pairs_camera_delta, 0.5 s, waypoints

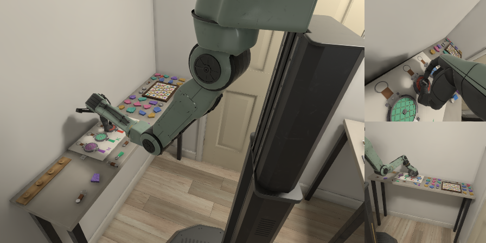R -382 29 1216, -3 80 60, 12 -60 79, 13, tips 22 33 129, 28 76 132, 8 53 77, -13 51 69. Base. Camera 787, 3 -80 -60

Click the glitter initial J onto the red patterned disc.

position x=+0 y=+17 z=+10 rotation rx=+0.0 ry=+0.1 rz=+0.2 grip=-13 thumb thumb_x=+4 thumb_y=+25 thumb_z=-13 index index_x=+0 index_y=-23 index_z=-14 middle middle_x=+0 middle_y=+0 middle_z=+0 ring ring_x=+0 ring_y=+0 ring_z=+0 | base forward=+0 left=+0 turn_left=+0.0
